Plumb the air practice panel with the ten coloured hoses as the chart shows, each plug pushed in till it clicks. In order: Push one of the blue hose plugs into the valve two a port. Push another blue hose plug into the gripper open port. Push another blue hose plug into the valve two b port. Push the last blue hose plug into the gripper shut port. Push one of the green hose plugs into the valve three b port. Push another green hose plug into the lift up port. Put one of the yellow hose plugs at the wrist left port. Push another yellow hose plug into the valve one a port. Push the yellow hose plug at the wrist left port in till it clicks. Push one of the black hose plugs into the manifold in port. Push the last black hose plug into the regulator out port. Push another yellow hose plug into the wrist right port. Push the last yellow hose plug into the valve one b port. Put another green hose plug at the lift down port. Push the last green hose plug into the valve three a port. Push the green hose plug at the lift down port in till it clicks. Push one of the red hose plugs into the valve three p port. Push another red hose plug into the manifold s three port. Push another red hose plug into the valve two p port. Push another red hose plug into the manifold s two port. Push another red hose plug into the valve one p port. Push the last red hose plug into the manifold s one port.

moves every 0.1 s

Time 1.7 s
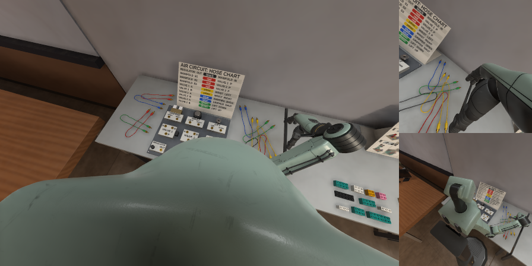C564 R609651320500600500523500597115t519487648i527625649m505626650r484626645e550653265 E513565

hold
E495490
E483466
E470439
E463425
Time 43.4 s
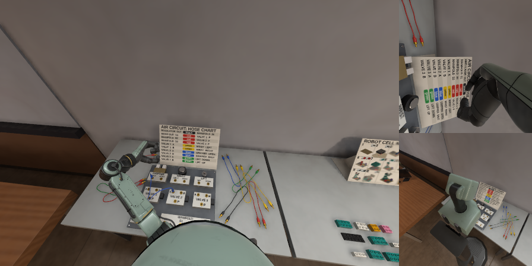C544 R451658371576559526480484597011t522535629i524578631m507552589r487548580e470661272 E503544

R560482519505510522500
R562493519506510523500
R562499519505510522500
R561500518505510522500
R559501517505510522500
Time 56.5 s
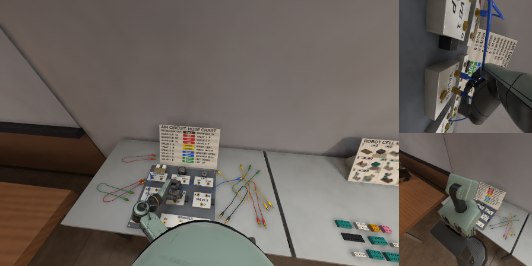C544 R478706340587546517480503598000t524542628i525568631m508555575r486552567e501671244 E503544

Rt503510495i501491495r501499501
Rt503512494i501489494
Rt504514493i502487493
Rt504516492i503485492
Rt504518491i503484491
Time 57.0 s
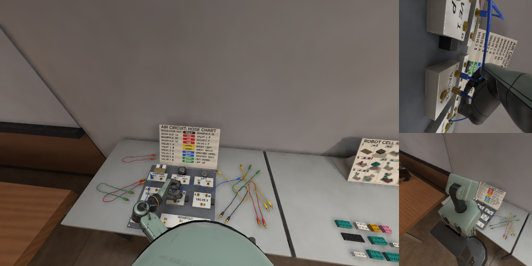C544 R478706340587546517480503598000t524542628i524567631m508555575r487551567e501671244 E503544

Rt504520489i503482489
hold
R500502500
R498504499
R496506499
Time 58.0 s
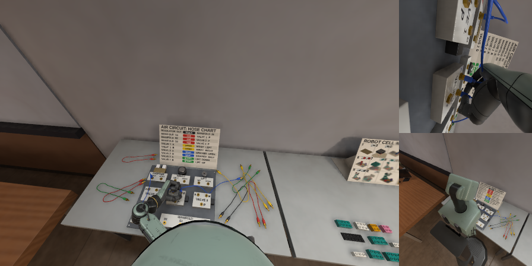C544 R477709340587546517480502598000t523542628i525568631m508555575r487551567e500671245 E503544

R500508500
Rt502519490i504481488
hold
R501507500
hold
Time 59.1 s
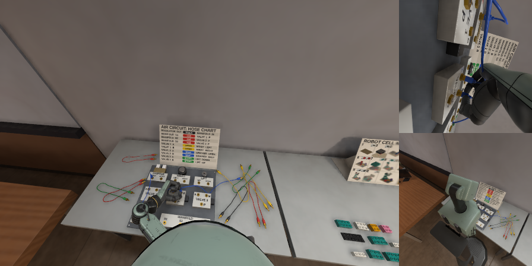C544 R477709340587546517480502598000t521543628i524568631m508555575r487551567e500671245 E503544

R501502500t500499500i500501500
R501501500t500499500
R501500500t501499500i500501500
R499498500t501499500i500501500
R494491499t500495500i499505499m500500501r500500501
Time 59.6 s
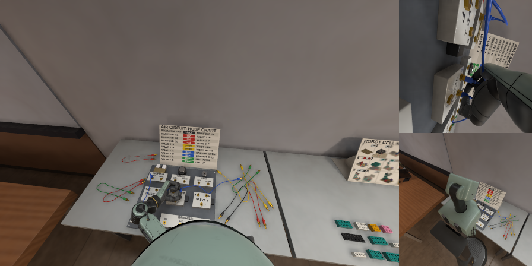C544 R476709339587546517480503598003t521541628i524570632m508555575r487551567e500671245 E503544

R492482499t501490502i499510499m500499506r500498506
R500474501500501503500t500493500i499507499m500498509r500499506
R513470505500502506500t501498500m500498509r500499506
R532474510500503508500m500499508r500499506
R547481514501504510500r500499505
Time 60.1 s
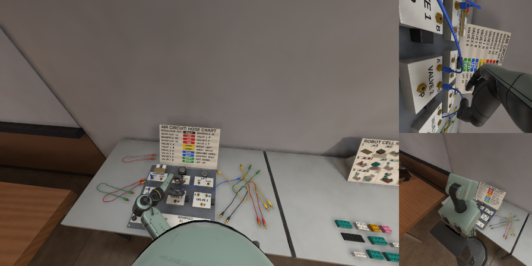C544 R484695342582555514483501599012t522534629i523578631m508552587r487549576e502671244 E503544

R551489515501504510500t500501500m500500503r500499504
R549494514501504510500
R546497513501503509500m500500501
R544499512501503508500r500500501
R544500513501503508500
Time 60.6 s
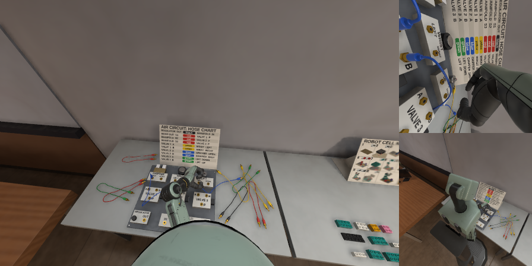C544 R510693349571570508491498600011t522535629i523578631m508552589r487549579e506671237 E503544

R544501513501503509500
R544501513501503509500
R544500513501503508500
R545500513501503508500
R545501513501503509500
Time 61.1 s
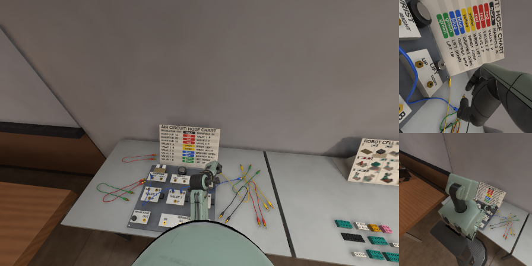C544 R534694356558581505497496600011t522535629i523578631m508552589r487549580e503671240 E503544

R547503513501503509500
R550506514501503509500
R550509515501503509500
R545512513501503508500
R538516511501503506500
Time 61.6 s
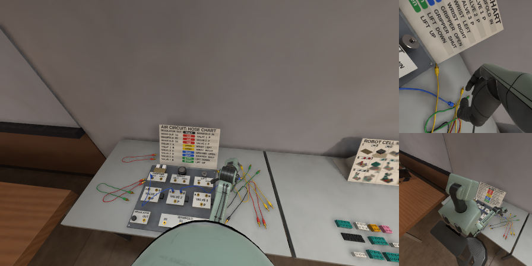C544 R559699363544590503503495600011t522535629i523578631m508552589r487549580e507671253 E503544

R530520508501502504500
R520522505500501502500
R510521503
R504518502
R501514501
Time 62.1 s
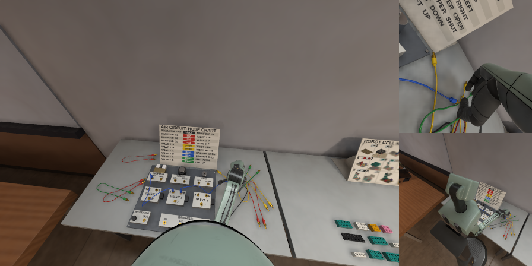C544 R568710365541591502505495600011t522535629i523578631m508552589r487549580e510670257 E503544

R499509500
hold
hold
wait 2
R500500500500500501500
hold
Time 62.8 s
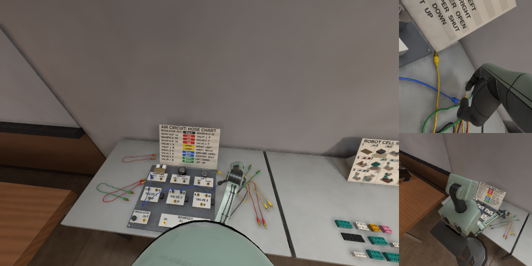C544 R567711365541591503505495600011t522535629i523578631m508552589r487549580e510670257 E503544

hold
R505507501500501500500
R509514502500502500500
R509518502500502500500
R508519502
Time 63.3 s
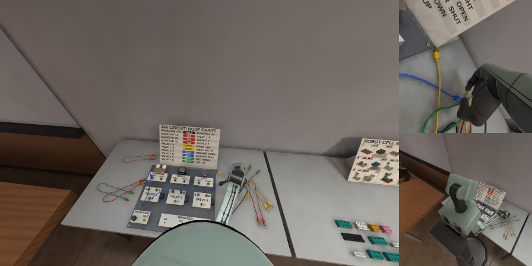C544 R570716366541591501507495600011t522535629i523578631m508552589r487549580e511670258 E503544

R506518501501501499500
R502515500
R500511500500500500500
R500507500
R500504500
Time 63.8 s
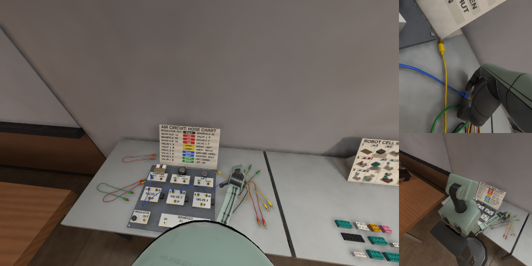C544 R572724366541591501508495600011t522535628i523578631m508552589r487549580e512670259 E503544

hold
Rt501501501i500498500
Rt501504501i501495500
hold
Ri501495500
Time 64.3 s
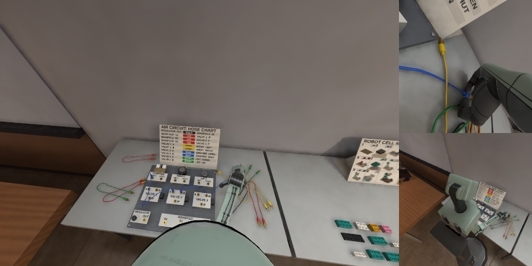C544 R572724366541591501508495600007t521537629i524574631m508552589r487549580e512670259 E503544

Ri500495500
Rt501502500i500495500
Rt501497500i500495500
Rt501501499i500498499
Rt502509496i502491495m500500497r500500497
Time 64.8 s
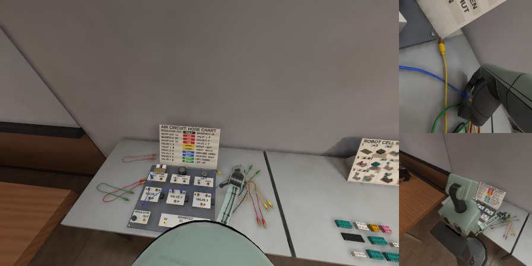C544 R572724366541591501508495600004t521537628i524568631m508552589r487549580e511670259 E503544

Rt503517493i503486491m500500496r500500496
Rt503519491i504483489
Rt503519492m500500496r500500497
Ri504482489m500500496r500500497
Rt503519491m500500496r500500497
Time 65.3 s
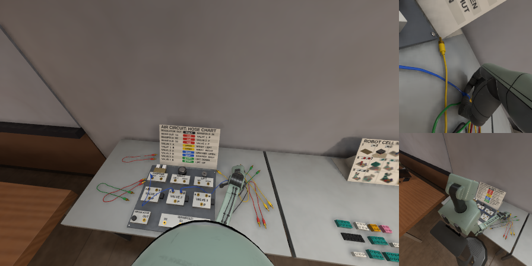C544 R572724366541591502508495600001t522540628i525568630m508552584r487549575e511670258 E503544

R500503500m500500496r500500497
R500505500t503520491i504481489m500500496r500501497
R500507500
Rm500501497r500501497
hold
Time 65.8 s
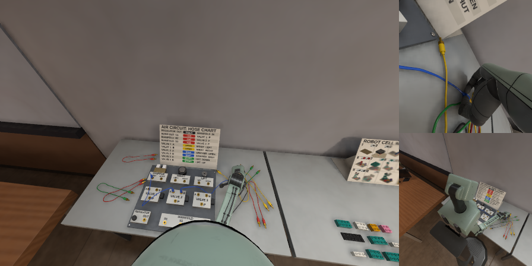C544 R572724367541591502508494600001t522540628i525567631m508553578r487550570e512670259 E503544

R500503499
R500498499t503520490i504481488m500501499r500501498
R501492500
R501486500t503519490i504481488m500501499r500502499
R500483500t502515493i503485491m500500498r500501499
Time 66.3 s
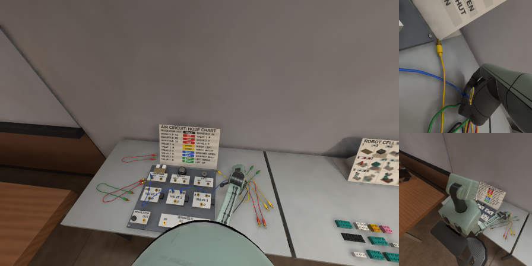C544 R572720366541591501508495600001t522541629i525568632m508554576r487551567e511670258 E503544

R499485499t502510496i502489494m500500498
R500491500m500500499
R500497501
Rm500500501
hold
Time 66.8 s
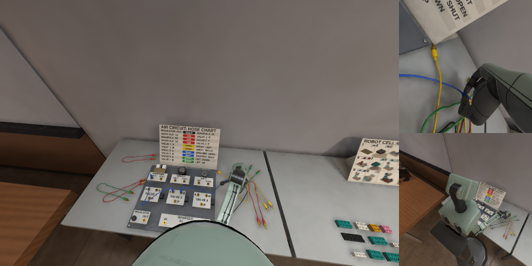C544 R572716366541591501508495600001t522541629i525568632m508554575r487552567e511670258 E503544

hold
hold
hold
hold
hold
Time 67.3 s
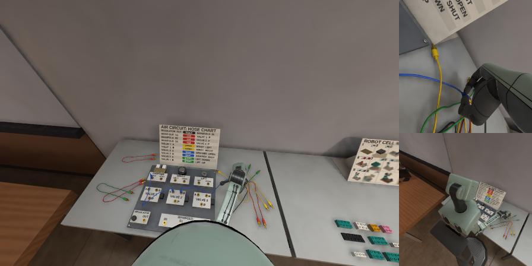C544 R572716366541591501508495600001t522541629i525568632m508554575r487552567e511670258 E503544

hold
hold
hold
R499491500
R497480502
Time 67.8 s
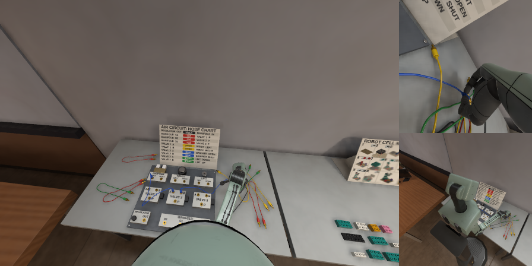C544 R572715366541591501508495600001t522541629i525568632m508554575r487552567e511670258 E503544

R491473506
R485469510
R480464514
R476459517t501512494i502487493
R474456518t502514493i503486492
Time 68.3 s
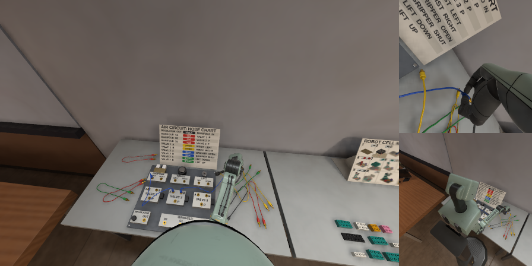C544 R563696372541591502508495600001t522541629i525567632m508554575r487552567e512669264 E503544

R473455518t502516492i503484490
R473455519t502518491i501483489
R473455519t503519490i497482488
R474455518500500502500t504520489i501480486
R475457518500500504500
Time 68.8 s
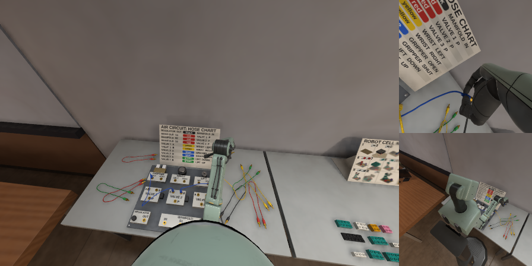C544 R548671382540591502508494600000t520542629i525567633m508554575r487552567e511664279 E503544

R476461516499500505500
R477466513499500507500
R476474510500500508500t504516492i503483489
R476482506500500508500
R477491502500500508500t504512494i502487491
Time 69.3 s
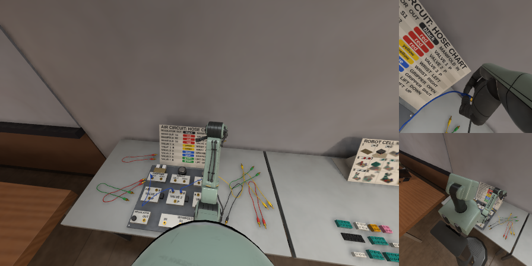C544 R534655389529596502509496600000t521542629i525567633m508554575r487552567e510657294 E503544

R480498498500500507500t504509496i502489493
R485502497500500506500i502490493
R490502498500500504500
R494502499
R498501500500500501500
